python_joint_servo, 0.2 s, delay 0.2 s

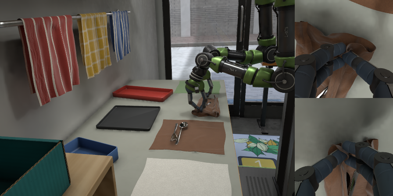R joints -26 -16 119 -14 -78 -150, 350 -91 33, -21 -1 -98, -98 7 21, 0, tips 0 -5 146, 12 6 147, -12 7 147. L joints -20 -13 118 -14 -80 -155, 377 140 39, -21 0 -98, 97 11 -21, 0, tips 0 6 147, 12 -5 148, -12 -5 147. Torso joints 633. Base. Camera 323 1333 515, 24 -91 -33, -97 -23 -6
right.servo_j([-0.459, -0.280, 2.073, -0.248, -1.367, -2.622])
right.gripper.move(0.000)
right.move_thumb(0.000, -0.005, 0.146)
right.move_index(0.012, 0.006, 0.147)
right.move_middle(-0.012, 0.007, 0.147)
left.servo_j([-0.356, -0.231, 2.060, -0.243, -1.396, -2.699])
left.gripper.move(0.000)
left.move_thumb(0.000, 0.006, 0.147)
left.move_index(0.012, -0.005, 0.148)
left.move_middle(-0.012, -0.005, 0.147)
torso.move(0.633)
base.move(0.000, 0.000, 0.000)

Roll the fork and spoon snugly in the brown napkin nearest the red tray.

right.servo_j([-0.471, -0.296, 2.082, -0.253, -1.364, -2.609])
right.gripper.move(0.028)
right.move_thumb(0.000, -0.025, 0.145)
right.move_index(0.012, 0.024, 0.146)
right.move_middle(-0.012, 0.024, 0.147)
left.servo_j([-0.362, -0.247, 2.070, -0.247, -1.392, -2.692])
left.gripper.move(0.029)
left.move_thumb(0.000, 0.026, 0.145)
left.move_index(0.012, -0.025, 0.146)
left.move_middle(-0.012, -0.025, 0.146)
